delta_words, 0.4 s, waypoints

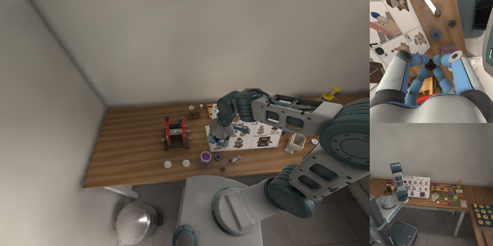R 161 595 314, 2 100 -1, -90 1 -43, 18, tips 0 -20 156, 18 0 156, 0 18 156, -20 0 156. Base. Head 10 55. Camera 767, 0 82 57, 100 0 0

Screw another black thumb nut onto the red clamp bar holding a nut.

R left 127 up 21 away 16 tipnear 1 ccw 26 tipleft 1 close 15t500511495i481500490m500481490r518500491 B500500500
